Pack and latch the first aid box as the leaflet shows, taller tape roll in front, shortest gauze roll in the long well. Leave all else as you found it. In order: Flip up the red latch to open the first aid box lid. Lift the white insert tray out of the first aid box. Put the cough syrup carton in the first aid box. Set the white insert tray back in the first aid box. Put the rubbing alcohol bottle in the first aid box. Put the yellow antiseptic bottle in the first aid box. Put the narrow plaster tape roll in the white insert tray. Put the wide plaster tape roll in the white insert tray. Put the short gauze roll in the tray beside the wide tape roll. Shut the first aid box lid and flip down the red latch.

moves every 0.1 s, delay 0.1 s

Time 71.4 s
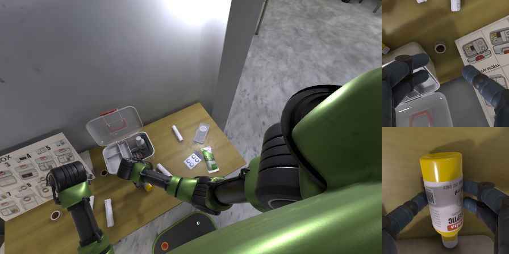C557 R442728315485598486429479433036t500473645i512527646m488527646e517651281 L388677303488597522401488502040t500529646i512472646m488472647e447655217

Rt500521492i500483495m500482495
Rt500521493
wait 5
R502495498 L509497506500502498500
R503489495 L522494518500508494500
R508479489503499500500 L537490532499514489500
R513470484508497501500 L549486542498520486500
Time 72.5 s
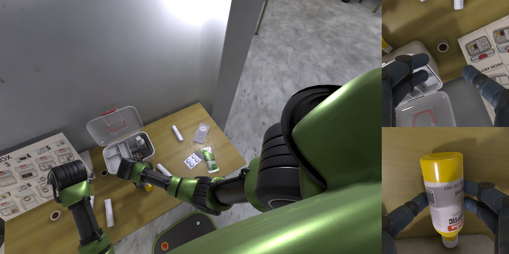C557 R443726315485598486429479433036t500474645i512527646m488527646e519652280 L392676306493597523401491506040t500529646i512472646m488472647e446655220

R520465484519495502500 L557484548498523483500
R526464491531495505500 L561482550498525482500
R529465505540496508500 L562482550498525482500
R528466522546499512500 L562481550498526482500
R525467539548501515500 L562482549498526482500
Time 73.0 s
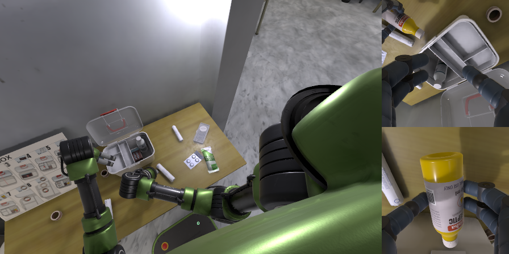C557 R451712313479595522433502426036t500474645i512527646m488527646e539655272 L417670327523596516409515539040t500530646i512472646m488472647e441652239

R522467551549502517500 L561482549498525482500
R520467558549501517500 L554483544498522484500
R519467561549500517500 L544485534498518487500
R518471554544499515500 L529490522499512491500
R514476542535498511500 L516494510
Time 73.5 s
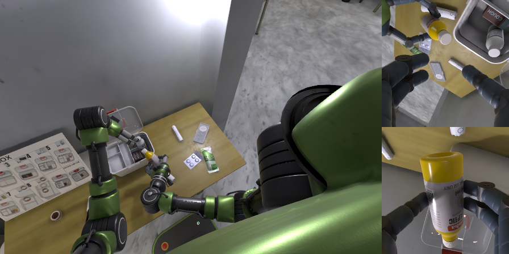C557 R460697336462551577427534441036t500474644i512527646m488527646e552655269 L440663344547588501433536565040t500530646i512472646m488472647e440645257

R509484526523498507500
R504491513513499504500
hold
hold
hold
